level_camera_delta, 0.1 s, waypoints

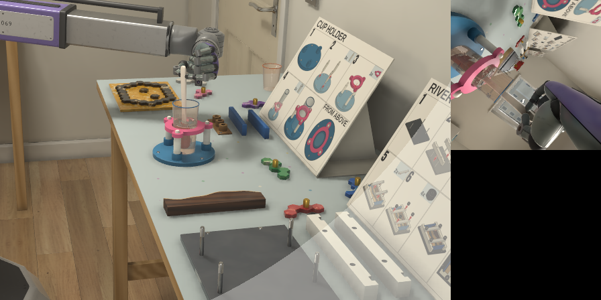R -79 470 1613, -70 2 -71, 71 0 -70, 0, tips 18 37 103, 19 58 103, 7 33 70, -8 29 64, -17 31 56. Base. Camera 659, 2 37 93, 100 -4 0

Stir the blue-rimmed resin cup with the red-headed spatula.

R489500483500500500501t499503497i501494497m500500500r500500499l501500501 B500501500
